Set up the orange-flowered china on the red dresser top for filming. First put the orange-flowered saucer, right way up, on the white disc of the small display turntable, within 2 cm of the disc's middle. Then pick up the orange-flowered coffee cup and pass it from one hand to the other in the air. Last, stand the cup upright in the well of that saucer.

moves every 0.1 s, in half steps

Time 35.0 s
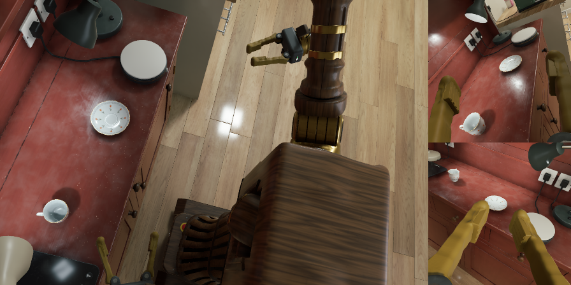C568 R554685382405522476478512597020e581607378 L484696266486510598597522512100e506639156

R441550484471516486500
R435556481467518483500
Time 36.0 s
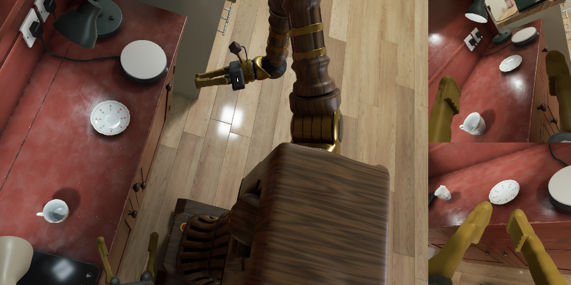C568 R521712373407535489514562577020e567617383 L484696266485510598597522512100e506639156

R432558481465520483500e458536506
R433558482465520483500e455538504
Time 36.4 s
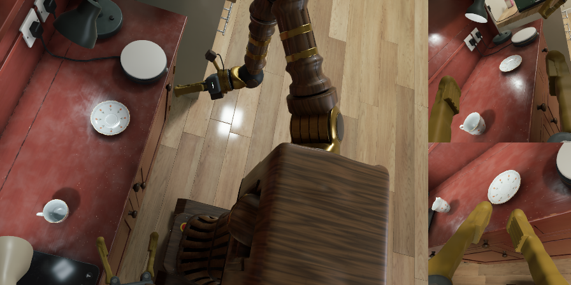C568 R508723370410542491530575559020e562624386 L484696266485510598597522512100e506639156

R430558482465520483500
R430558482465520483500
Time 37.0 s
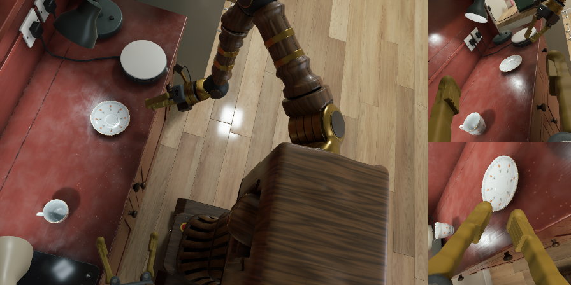C568 R488739365416553491550583524020e552636387 L484696266485510598597522512100e506639156

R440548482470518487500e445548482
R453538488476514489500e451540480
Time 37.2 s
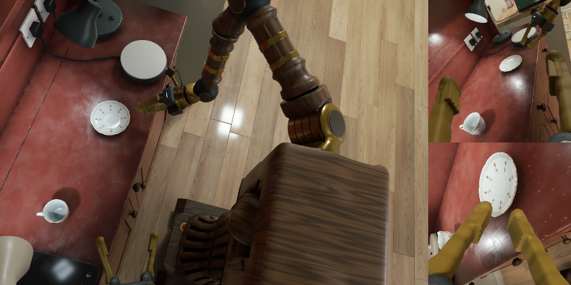C568 R482743364417555491554583513020e549640386 L484696266485510598597522512100e506639156

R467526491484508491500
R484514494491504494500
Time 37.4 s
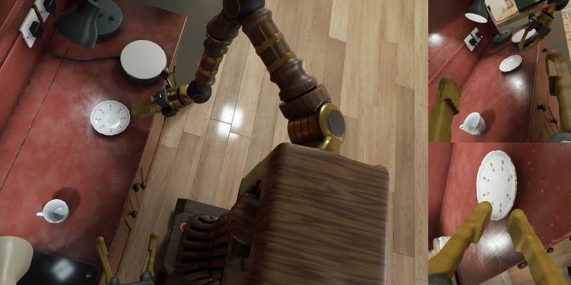C568 R479746363418557490556582508020e546642385 L484696266485510598597522512100e506639156

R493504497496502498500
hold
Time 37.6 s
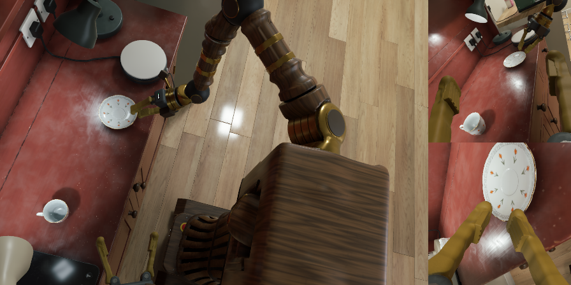C568 R479746363419557490557582507020e545642385 L484696266486510598597522512100e506639156

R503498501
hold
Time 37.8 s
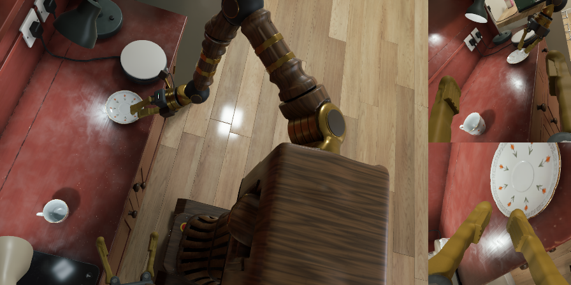C568 R479746363419557490557582507020e545643385 L484696266486510598597522512100e506639156

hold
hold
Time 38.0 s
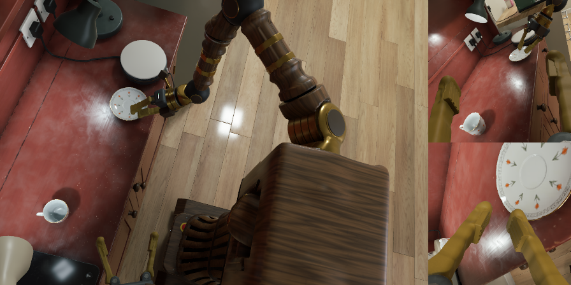C568 R479746363419557490557582507020e545643385 L484696266486510598597522512100e506639156

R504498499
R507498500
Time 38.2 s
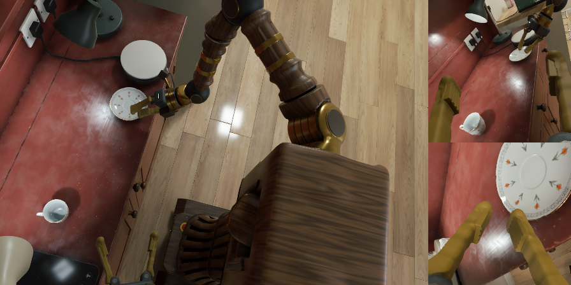C568 R479746363419557490557582507020e545643385 L484696266486510598597522512100e506639156

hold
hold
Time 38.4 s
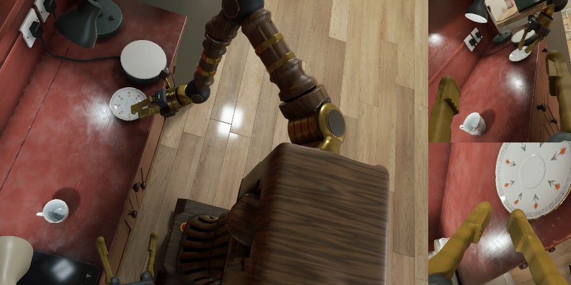C568 R479746363419557490557582507020e545643385 L484696266486510598597522512100e506639156

hold
R508498504
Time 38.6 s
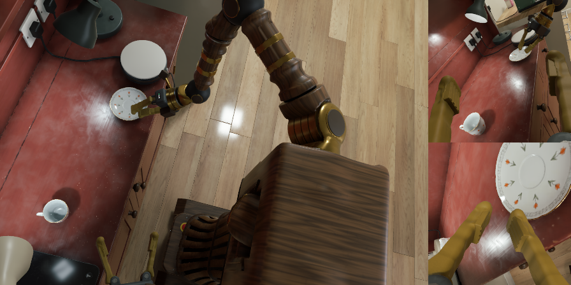C568 R479746363419557490557582507020e545643385 L484696266486510598597522512100e506639156

R514498510
R523498521
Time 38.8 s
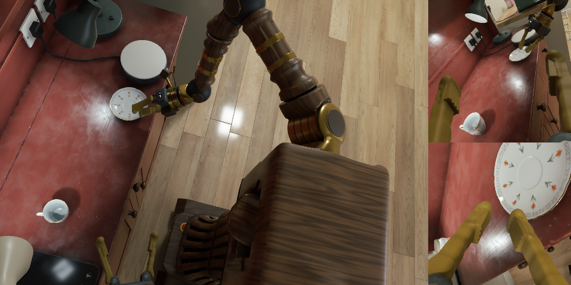C568 R480746364419557490557582507020e546643385 L484696266486510598597522512100e506639156

R532498529
R541498540
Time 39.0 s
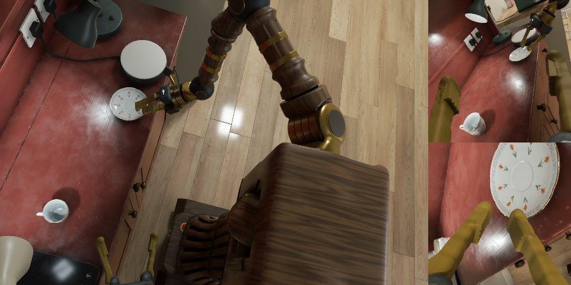C568 R483746367419557490557582507020e549642387 L484696266486510598597522512100e506639156

R547498546
R547498546
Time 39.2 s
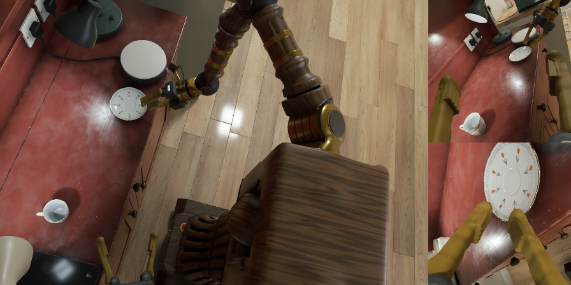C568 R487746371419557490557582507020e554642390 L484696266486510598597522512100e506639156

R542500542
R531498532
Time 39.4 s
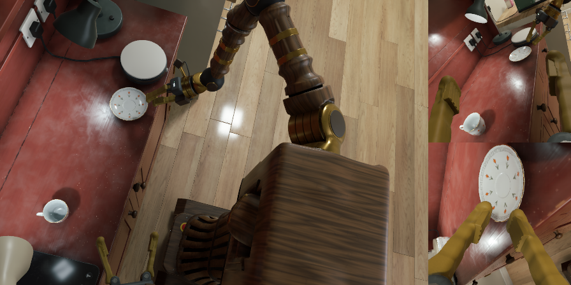C568 R490746375419557490557582507020e559643393 L484696266486510598597522512100e506639156

R523498521
R514498510
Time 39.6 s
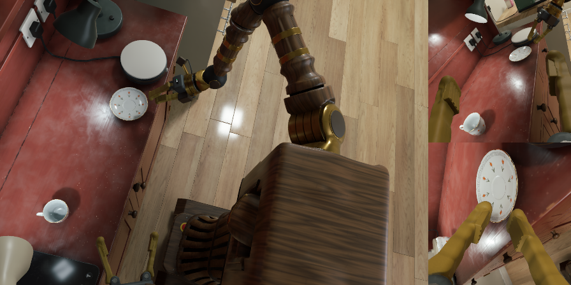C568 R492746376419557490557582507020e561643394 L484696266486510598597522512100e506639156

hold
hold
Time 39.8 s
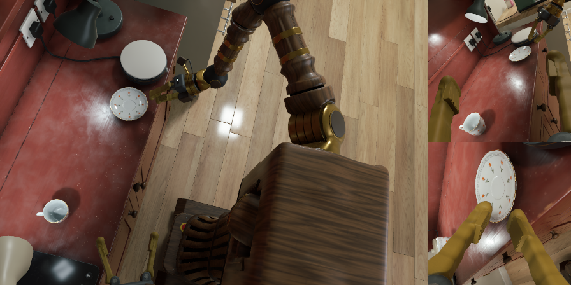C568 R492746376419557490557582507020e562643394 L484696266486510598597522512100e506639156

hold
R500504500
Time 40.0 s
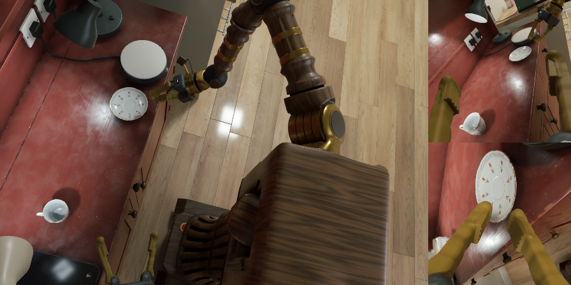C568 R492746376419557490557582507020e562643394 L484696266486510598597522512100e506639156

R494512499
R487526499
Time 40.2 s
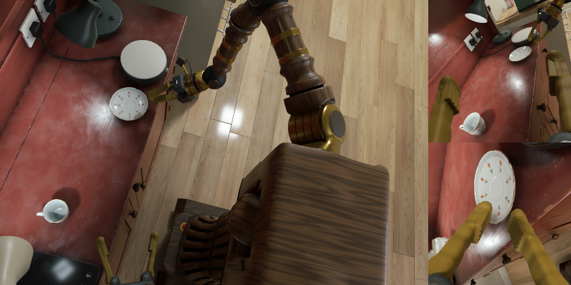C568 R491748376419557490557582507020e561644394 L484696266486510598597522512100e506639156

R482534498
R480536499
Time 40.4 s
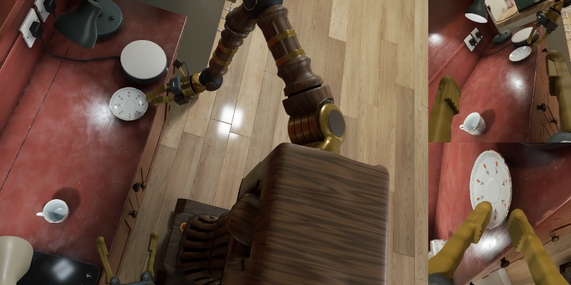C568 R489751376419557490557582507020e559647394 L484696266486510598597522512100e506639156

R479530497
R479518497
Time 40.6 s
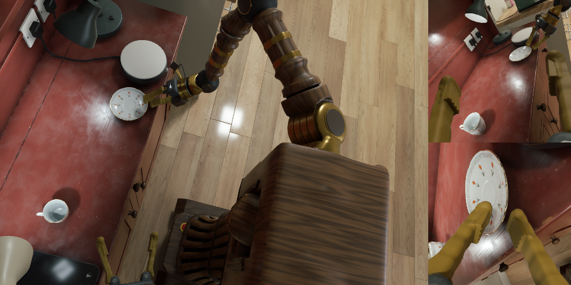C568 R487754376419557490557582507020e556650393 L484696266485510598597522512100e506639156

R481508496
R486502497
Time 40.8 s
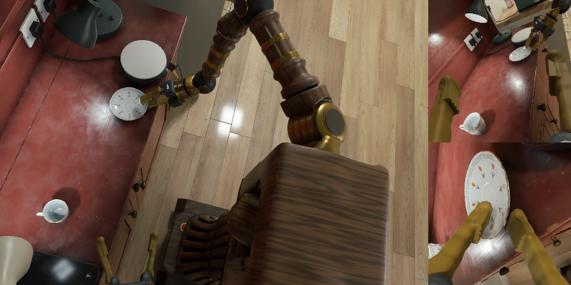C568 R485755376419557490557582507020e554651393 L484696266486510598597522512100e506639156

R492500498
hold
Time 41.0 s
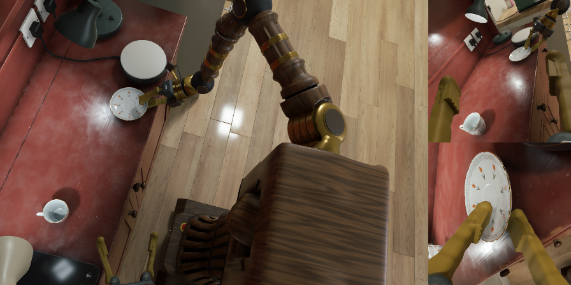C568 R484755376419557490557582507020e553651392 L484696266486510598597522512100e506639156

hold
hold
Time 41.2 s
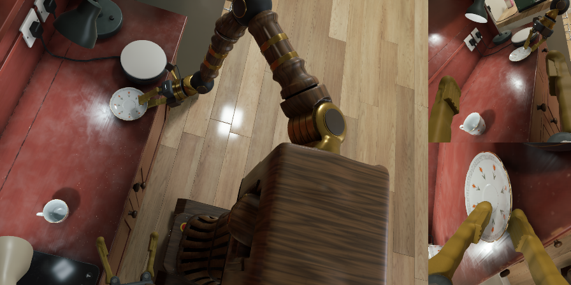C568 R484755376419557490557582507020e553651392 L484696266486510598597522512100e506639156

R502498499500500500480
hold
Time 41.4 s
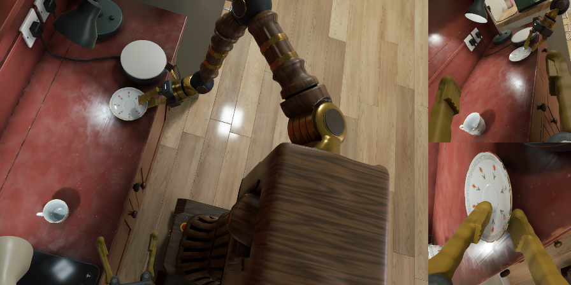C568 R483755376419557490557582507017e553651392 L484696266486510598597522512100e506639156

hold
hold
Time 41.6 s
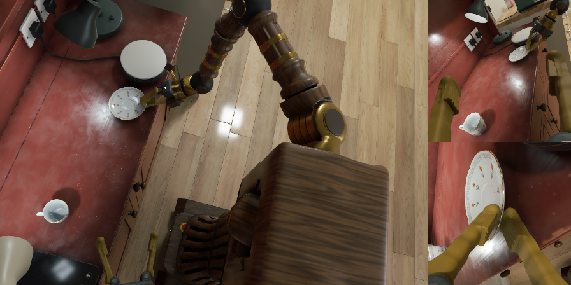C568 R483755376419557490557582507002e553651392 L484696266486510598597522512100e506639156

hold
hold
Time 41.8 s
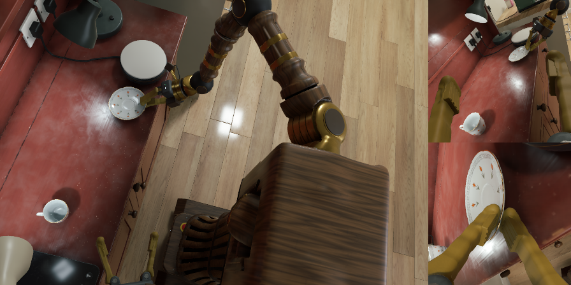C568 R483755376419557490557582507002e553651392 L484696266486510598597522512100e506639156

R504492499
R504480499
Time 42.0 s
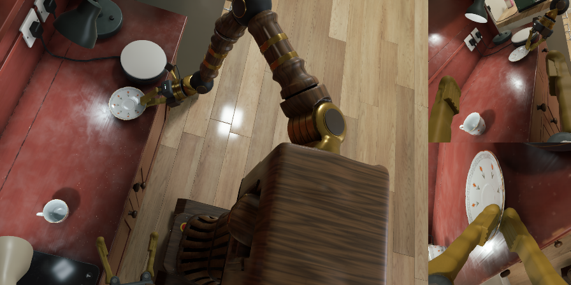C568 R483755376419557490557582507002e553651392 L484696266486510598597522512100e506639156

R504464499
R504446499e495462489
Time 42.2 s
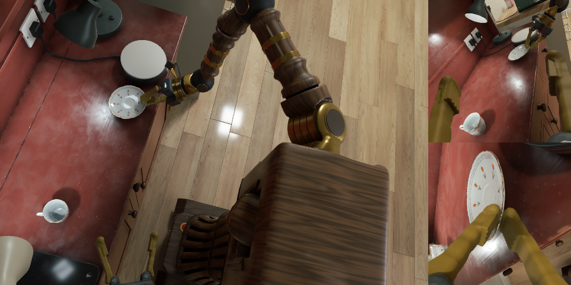C568 R483753376419557490557582507002e554649392 L484696266486510598597522512100e506639156

R504440499e497458488
R503448498e498466489
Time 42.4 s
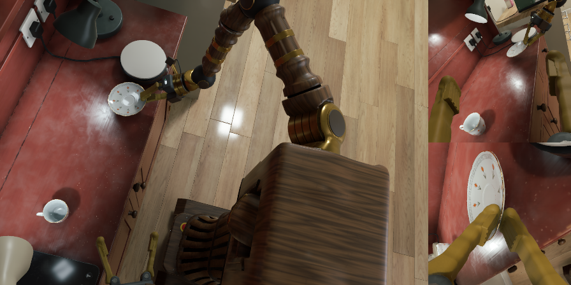C568 R484746376419558490557582507002e556644392 L484696266486510598597522512100e506639156

R503466498
R504482499
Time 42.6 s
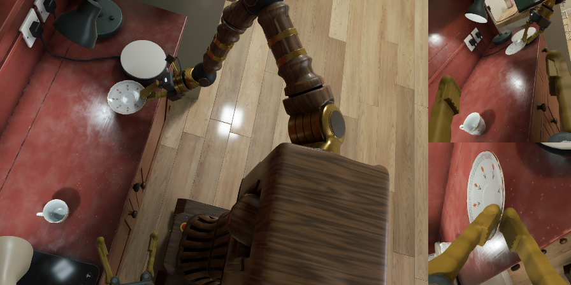C568 R483744376419558490557582507002e557641391 L484696266486510598597522512100e506639156

hold
hold
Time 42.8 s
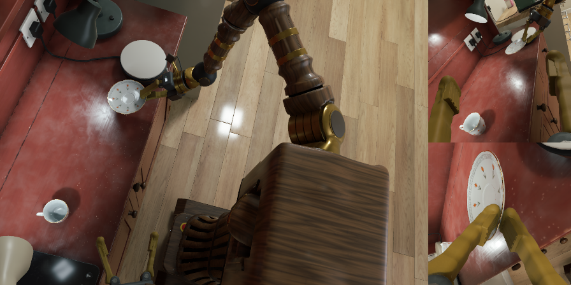C568 R484743376419558490557582507002e557640391 L484696266486510598597522512100e506639156

hold
R505492511
